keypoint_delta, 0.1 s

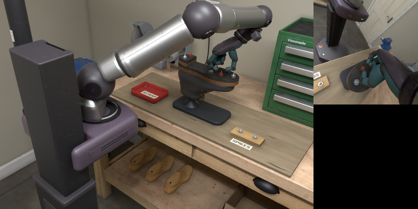R 249 495 1069, 0 100 -1, -100 0 8, 15, tips 17 26 106, 17 68 108, 7 44 68, -10 40 60, -22 40 54. Base. Camera 727, 1 51 86, 100 -1 0

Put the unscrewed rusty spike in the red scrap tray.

R502499499491500481508500521t500499500i500500500m499499505r500500501l501500505 B500500500
